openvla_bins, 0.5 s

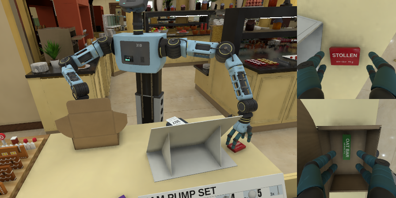R -350 148 1034, 2 90 44, -13 -43 89, 47, tips 18 -32 131, 19 32 131, -19 31 131, -19 -31 131. L 492 233 978, 2 90 44, 90 -20 39, 103, tips 18 60 131, 19 -60 131, -19 -60 131, -19 60 131. Base. Camera 1491, -3 -90 -44

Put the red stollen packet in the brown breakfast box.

128 128 128 128 128 128 108 128 128 128 128 128 128 128 128 128 128 128 128 129 142 135 128 128 128 237 128 128 128 128 128 128 128 128 128 128 128 128 128 128 128
